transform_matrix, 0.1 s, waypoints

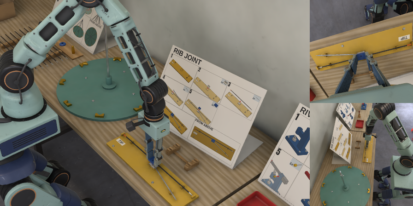R 325 -321 53, 0 1 -100, 0 100 1, 29. Base. Camera -413 -1257 1217, 49 62 -62, 78 -62 0
matrix: -1.000 0.000 0.000 0.325 0.000 1.000 0.009 -0.321 0.000 0.009 -1.000 0.053; gripper: 0.029
base: 0.000 0.000 0.000

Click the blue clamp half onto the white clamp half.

matrix: -1.000 -0.017 0.002 0.326 -0.017 1.000 0.005 -0.321 -0.002 0.005 -1.000 0.050; gripper: 0.000
